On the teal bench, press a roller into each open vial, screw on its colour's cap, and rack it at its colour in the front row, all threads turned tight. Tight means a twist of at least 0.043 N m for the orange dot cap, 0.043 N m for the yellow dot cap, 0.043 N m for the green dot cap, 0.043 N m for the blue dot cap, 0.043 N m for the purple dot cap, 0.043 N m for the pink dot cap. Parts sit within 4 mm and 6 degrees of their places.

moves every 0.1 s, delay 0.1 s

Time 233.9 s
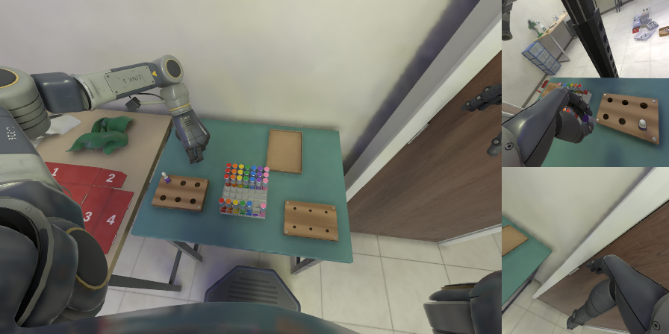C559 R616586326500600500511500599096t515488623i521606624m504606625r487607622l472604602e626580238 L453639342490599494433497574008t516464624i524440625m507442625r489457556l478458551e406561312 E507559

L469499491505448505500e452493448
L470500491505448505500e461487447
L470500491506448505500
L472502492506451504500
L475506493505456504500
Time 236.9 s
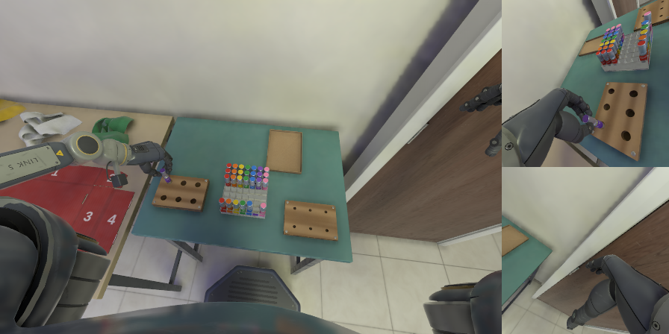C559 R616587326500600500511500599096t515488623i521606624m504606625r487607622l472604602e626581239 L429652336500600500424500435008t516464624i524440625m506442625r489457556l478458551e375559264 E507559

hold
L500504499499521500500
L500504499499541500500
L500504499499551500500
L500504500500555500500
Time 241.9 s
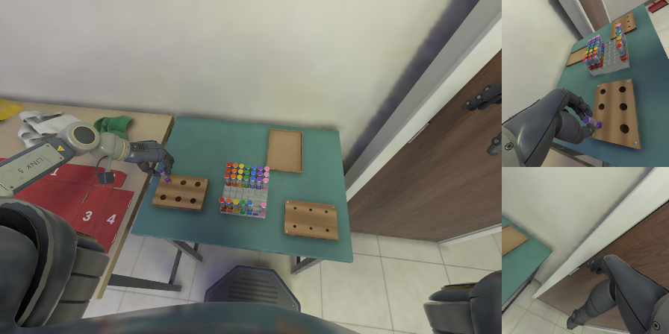C559 R616586326500600500511500599096t515488623i521606624m504606625r487607622l472604602e626580239 L429651335500600500411500455013t515468625i524440626m506440625r490460566l479461559e377575259 E507559

L494503493508504493500t500498500i499503499m500501500
L490503492509519491500t501489497i499506498m500503498r500500499l500500499
L489503495508539490500t502481494i499509497m500505497r500500497l500500497
L491503501505551492500t502478492i498512496m500508496l501500497
L492503505502555494500t502482493i497513495m499511494r500500497
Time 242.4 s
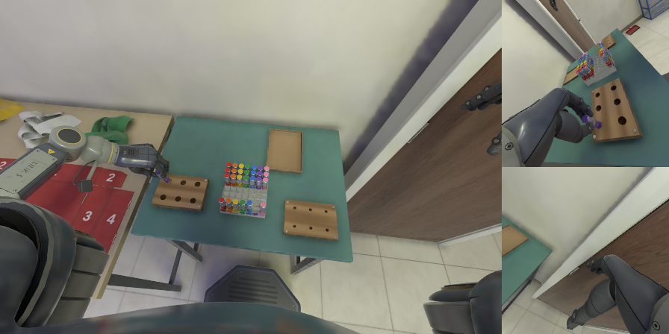C559 R616586326500600500511500599096t515488623i521606624m504606625r487607622l472604602e626580239 L427651334514599509403516480009t515465624i525441626m506440626r490460565l479461558e379584256 E507559

L494502508500555497500t501485494m499513494r500500497l501499498
L496502510500554499500i496515495l500500498
L498501510501554500500t501488496i495516494m500514494r500500497l500500498
L500501509501554501500r500499497l500500498
L502501508500554502500
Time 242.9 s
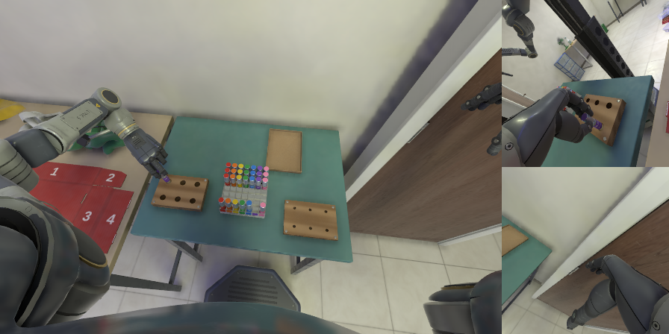C559 R616586326500600500511500599096t515488623i521606624m504606625r487607622l472604602e625580239 L426652337522597489440522577007t516462623i525441626m506439626r490460560l479460554e391581294 E507559

L504501507500554501500t501486495r500499497l500499498
L506500505500555501500e541482535
L508500503500555501500t501484494i498513495m500511495r500499498l500499498e535480528
L510500502500554499500
L510500501500554498500
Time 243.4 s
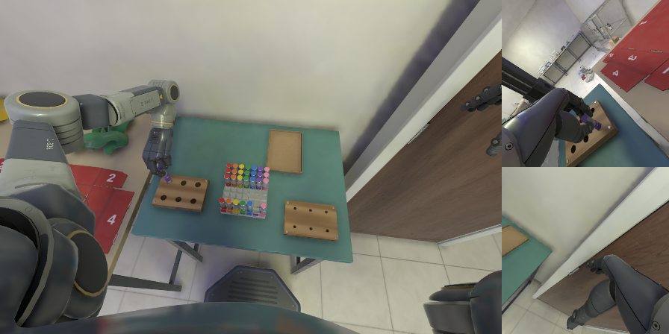C559 R616586326500600500511500599096t515488623i521606624m504606625r487607622l472604602e626580238 L429652339503597477522522595007t516464624i524442626m506441625r490459557l478459552e412573314 E507559

L509500500500555498500t499485494r500498499l500499499
L509500499500555498500
L509500497499554498500
L508500496499554499500e502483502
L506500495499554499500e496483499
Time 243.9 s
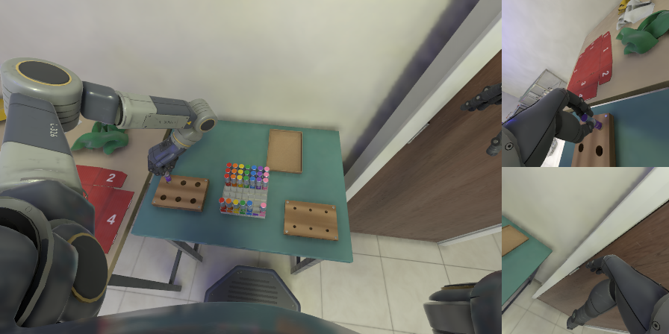C559 R616586326500600500511500599096t515488623i521606624m504606625r487607622l472604602e626580239 L432652338483597483595520523007t517463623i525441626m506441626r490457556l478458550e417563319 E507559

L505500494499555498500t496486495i496515495e494480497
L503500493498555497500e482486490
L502499493498554497500t494486495i495517493m500506496e473487484
L498498494499538493500e471482480
L494497496499517487500m500501499e469478475
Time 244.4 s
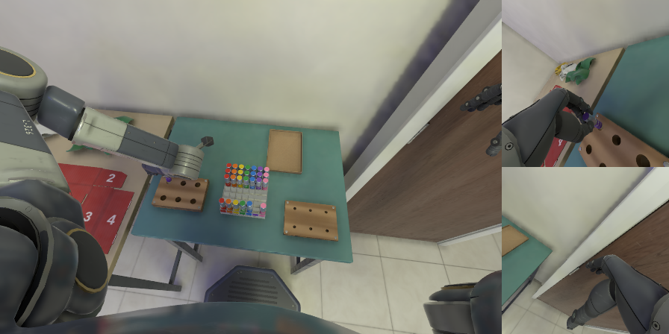C559 R616586326500600500511500599096t515488623i521606624m504606625r487607622l472604602e626580238 L433652335480598501574516434005t518462623i525437627m506448622r490457556l478458550e409554314 E507559

L491496498499505486500e466484470
L491495499499502487500t497487495i497517494m500500501e465493466
L493496500499501491500t500494498i499507498m501500500e477499475
L496498500t502500500i500499500m500500499
Lt502501500i499497500m500499499
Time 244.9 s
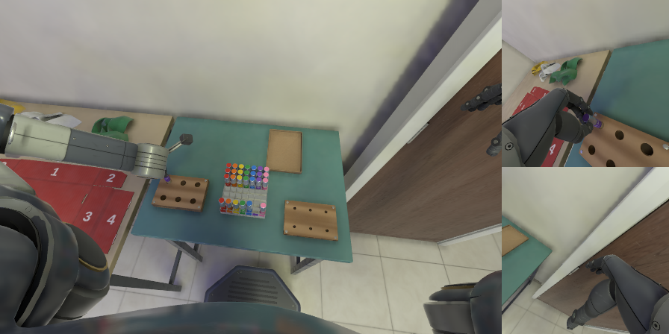C559 R616586326500600500511500599096t515488623i521606624m504606625r487607622l472604602e626580239 L430651335500600500570500428006t515464624i525439626m505447623r490457556l478458550e393548299 E507559

Lt501502500i499497500m500497500
Lt500504500i499497500m500496501
Lt499507500i499495499m500490502r500501502l500501501
Li499497499m500491502r500502506l501502505
L499500499i500499499m501493502r500502504l501502504
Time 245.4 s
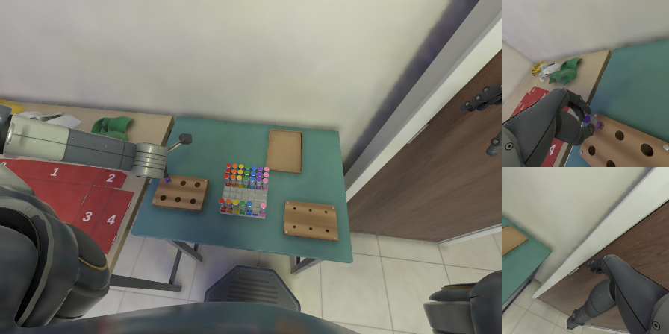C559 R616586326500600500511500599096t515488623i521606624m504606625r487607622l472604602e626580238 L429651335501600500570499428018t516469624i524432626m506440623r490457557l478459551e392548299 E507559

Li500501499m501496501r500503504l501501506
Lt499501501i500502500r500502504l500501504
Li500501500l500501504
Ll500500502
Lr500500502
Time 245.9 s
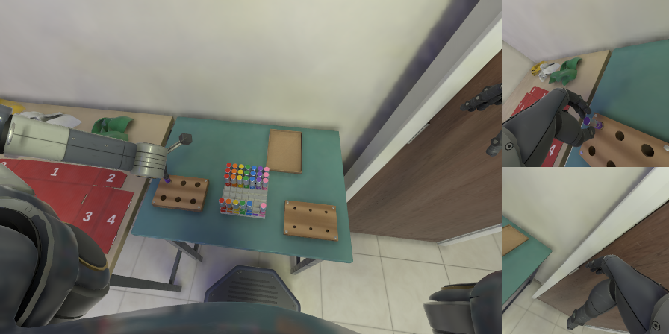C559 R616586326500600500511500599096t515488623i521606624m504606625r487607622l472604602e626580238 L429651335501600500570499428024t515472625i524433626m506434625r490461563l478461558e392548299 E507559

hold
Lr500499501
Lr500499501
hold
L500501499
hold
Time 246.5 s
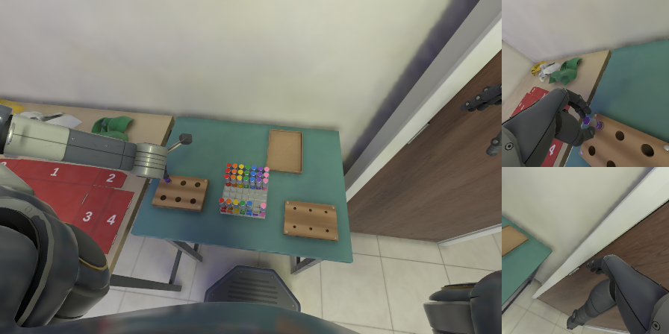C559 R616586326500600500511500599096t515488623i521606624m504606625r487607622l472604602e626580238 L429651335501600500570499428024t515472625i524433625m506434625r490460566l478461559e392548299 E507559

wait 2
L499501499t500494500i500505500m500504501
L499502499500500501500
L500503499t500494500i500506500m500505500
L500502499t500494500i500506500m500506500
L499501499t500496500i500506500m500506500
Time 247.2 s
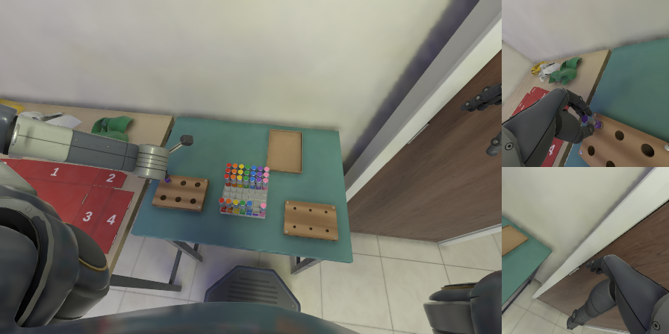C559 R616586326500600500511500599096t515488623i521606624m504606625r487607622l472604602e626580238 L429652335500600500570500428014t515467625i524438626m506438626r490460566l478461559e393549300 E507559

L499501499t500496498i499502499m500502499
Lt501487495i499504498m499504497r500500498l501500499
L500499499t502479492i498507497m499506496r500500497l501500497
L500490499t502479492i498509497m499508496
L500479499i498510496m500509496r500500497
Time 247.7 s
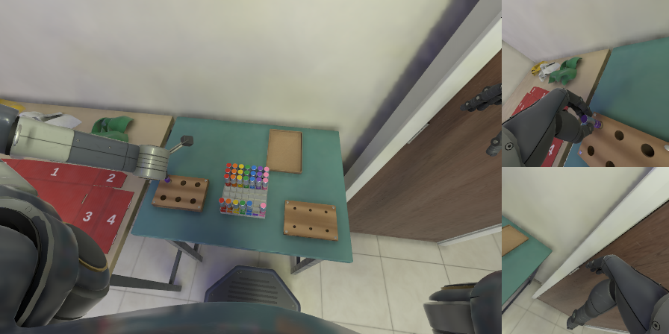C559 R616586326500600500511500599096t515488623i521606624m504606625r487607622l472604602e626580238 L429653335500600500570500428010t515465624i524440625m506440625r490460565l479461559e393549300 E507559

L501467499t502482493r500500497l500500498e493480487
L505459498500502500500i498511496l500500498e486488478
L519459495499507500500r500500497l500499498e488501483
L534465492497512500500e496504497
L545478490496516500500r499499497l500499498e512505516
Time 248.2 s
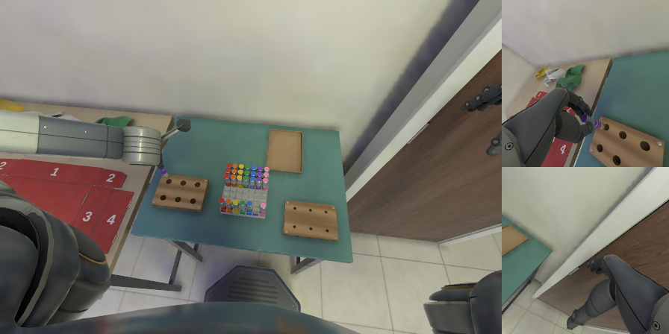C559 R616586326500600500511500599096t515488623i521606624m504606625r487607622l472604602e626580238 L433635334500600499566500425009t515464624i524440625m506440625r491460560l479460554e389543292 E507559

L552491489496518500500
L555498489496518499500
L555499489495518499500r500499499l500499498
L554499488495518499500
L554500487495519498500
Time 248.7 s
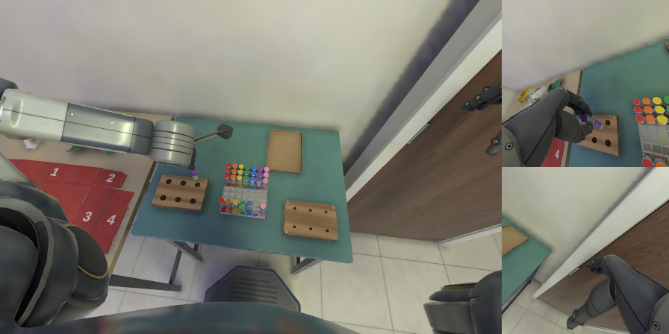C559 R616586326500600500511500599096t515488623i521606624m504606625r487607622l472604602e626580238 L461629329499600491539493408009t515464624i524440625m506440625r490459557l478459552e400545306 E507559

L554500488496519497500r500499499
L553500489496518497500e535512521
L553500488495518497500
L551500489495517497500
L542499491496514497500
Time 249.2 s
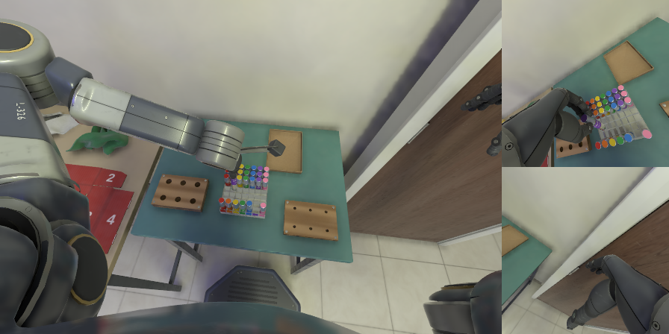C559 R616586326500600500511500599096t515488623i521606624m504606625r487607622l472604602e626580238 L491629323498599483505483402009t515464624i524440625m506440625r490458556l478458551e420550320 E507559

L530499493497510498500
L515499496499506498500
hold
L498500499
hold
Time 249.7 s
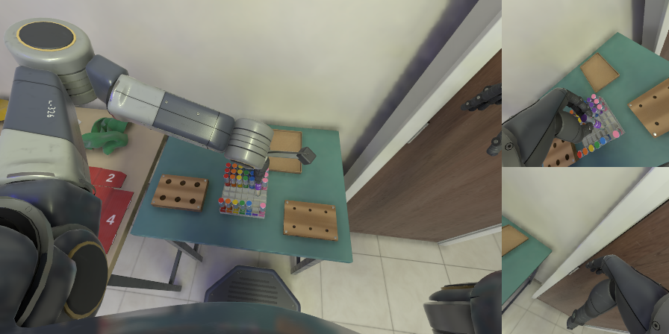C559 R616586326500600500511500599096t515488623i521606624m504606625r487607622l472604602e625580238 L505629320498598479488479403009t515464624i524440625m506440625r490458556l478458551e429551323 E507559

hold
hold
L498511497
L496522495
L496525492t501483494r500499499
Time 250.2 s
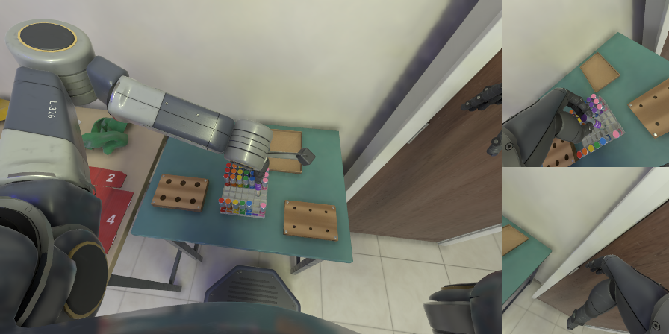C559 R616586326500600500511500599096t515488623i521606624m504606625r487607622l472604602e625580238 L505630320498598479488479403009t515464624i524440625m506440625r490458556l478458551e430552323 E507559

L496523488
L497517487
L498511488
L498507491
L498505494
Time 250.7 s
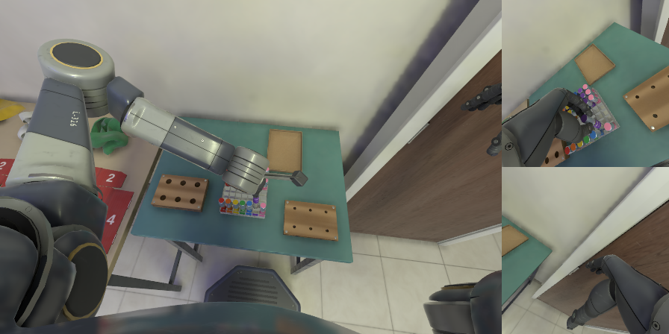C559 R616586326500600500511500599096t515488623i521606624m504606625r487607622l472604602e625580238 L504641315498598479489479403009t515464624i524441625m506440625r490457556l478458551e432559324 E507559

L498504497
L499504499
L499503501
L499502501
L499502499503500500500
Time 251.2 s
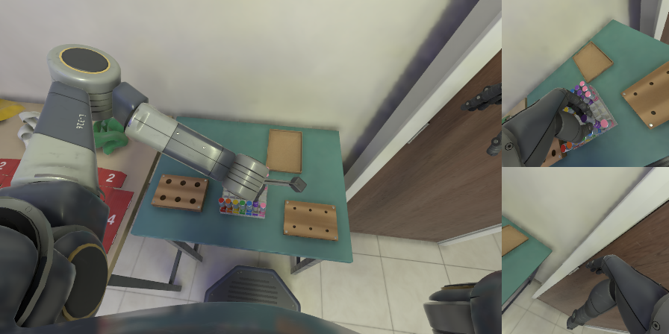C559 R616586326500600500511500599096t515488623i521606624m504606625r487607622l472604602e625580238 L503645313498598479488479403009t515464624i524441625m506440625r490457555l478458551e433561324 E507559

L499502496506500500500
L498503492509500499500
L498503490510500498500
L498502493507500499500
hold
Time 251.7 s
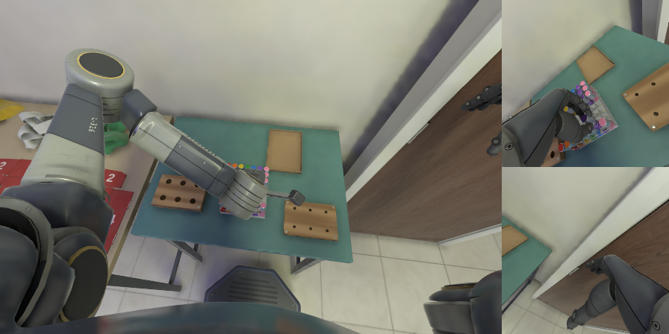C559 R616586326500600500511500599096t515488623i521606624m504606625r487607622l472604602e625580238 L503646312499599489488489401009t515464624i524441625m506440625r490457555l478458551e437563325 E507559

hold
hold
hold
L499505496501500500500
L499511492502500500500e507514499
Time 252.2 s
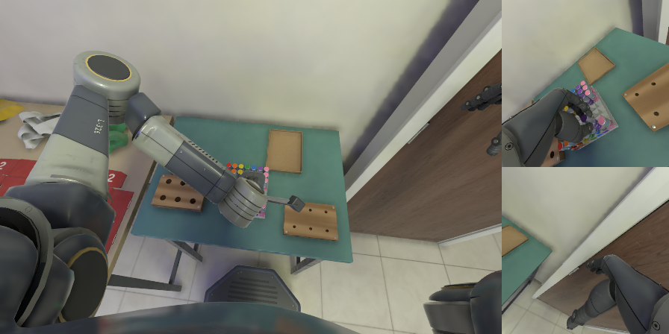C559 R616586326500600500511500599096t515488623i521606624m504606625r487607622l472604602e625580238 L503646311499600493488493401009t515464624i524441625m506440625r490457555l478458551e438564325 E507559

L499514491
L499513493
L499510495
L499507497t502486496i498508498m500507497
Lt501495499i499503499m500502499
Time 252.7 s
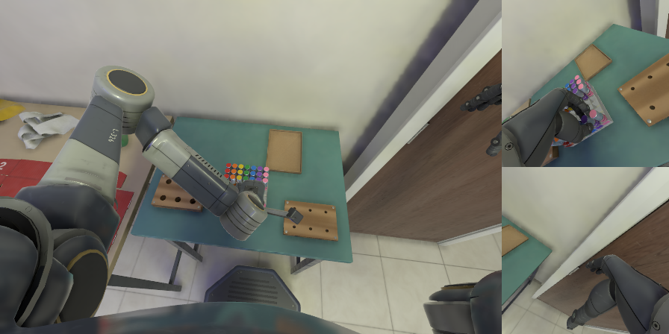C559 R616586326500600500511500599096t515488623i521606624m504606625r487607622l472604602e625580238 L503653308499600495488495401009t514465624i524441625m506441625r490457555l478458551e442570325 E507559

L498500498t500501500i500499500m500499500
Lt500501500i500497500m500497501
L498500499t500503499i500497500m500496500
Lt500504500i500496500m500496500
L499499499t500505500i500496500m500496500r500502504l500502504
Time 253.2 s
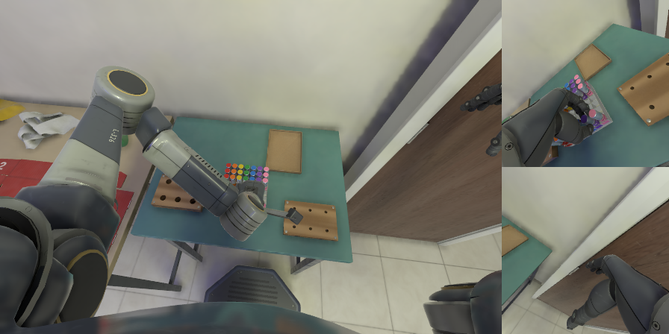C559 R616586326500600500511500599096t515488623i521606624m504606625r487607622l472604602e625580238 L503653308499600495488494401015t515467624i524438625m506437625r490457555l478458551e442570325 E507559

Li500498500m500498500r500501503l500501503
Li500499500r500502507l501502506
Lr500501504
Ll500500503
L499496500r500500502l500500502
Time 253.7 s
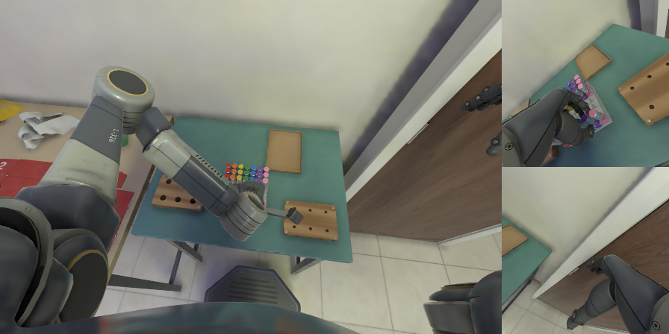C559 R616586326500600500511500599096t515488623i521606624m504606625r487607622l472604602e625580238 L503653308499600495488494401022t514472624i524435625m506434625r490460562l479461557e442570325 E507559

L499489499l500500502
L496480500500499499500r500500502
L491471501500497500500r500500502
L482467505501495500500t501505500i500496500m500496500
L472467509502492500500e469478496
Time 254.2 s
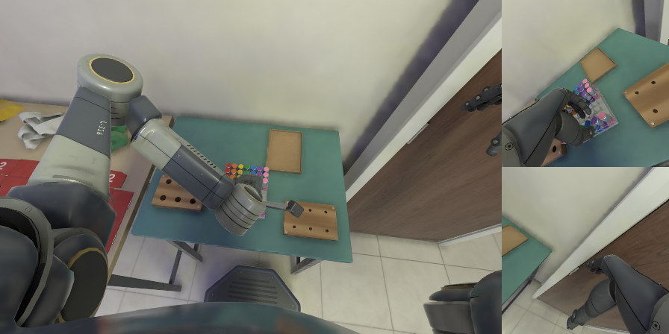C559 R616586326500600500511500599096t515488623i521606624m504606625r487607622l472604602e625580238 L501643309499600495491495401022t514472624i524435625m506434625r490460565l478461559e439565325 E507559

Re500500501 L464471513502490500500t500508500i500492500m500492500r500500501e460479491
L459476514502488500500
L456484515502487500500
L456493515502487500500
L461498514501489501500
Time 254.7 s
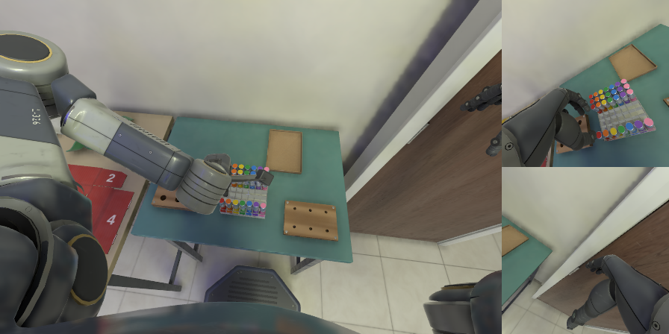C559 R616586326500600500511500599096t515488623i521606624m504606625r487607622l472604602e626580238 L480631316500600498512498401039t515480624i524426625m506426625r490460566l478461559e418553319 E507559

L470500510501491501500
L482500505501494500500
L493500502
hold
hold
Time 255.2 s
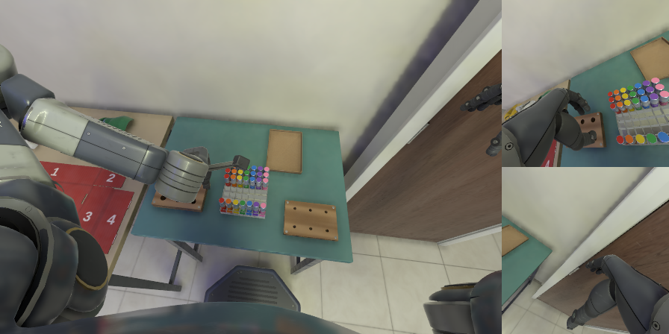C559 R616586326500600500511500599096t515488623i521606624m504606625r487607622l472604602e626581238 L470631321500600500524500403040t515480624i524426625m506426625r490460566l478461559e406549312 E507559

hold
hold
hold
hold
hold
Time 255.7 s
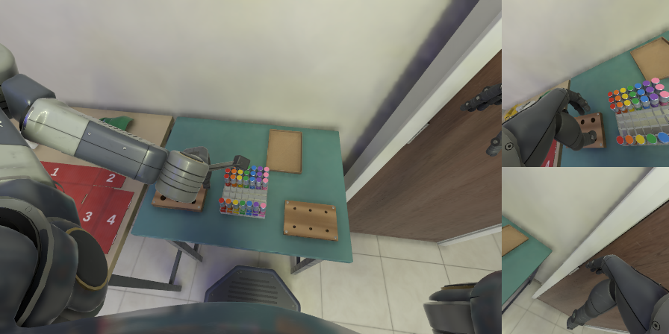C559 R616586326500600500511500599096t515488623i521606624m504606625r487607622l472604602e626580238 L470631321500600500524500403040t515480624i524426625m506426625r490460566l478461559e406549312 E507559

hold
hold
hold
hold
hold
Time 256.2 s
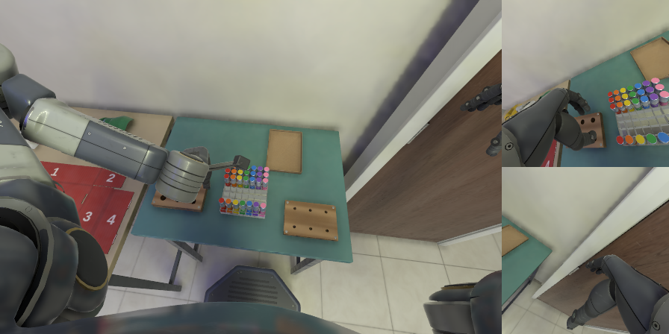C559 R616586326500600500511500599096t515488623i521606624m504606625r487607622l472604602e626580238 L470631321500600500524500403040t515480624i524426625m506426625r490460566l478461559e406549312 E507559

done
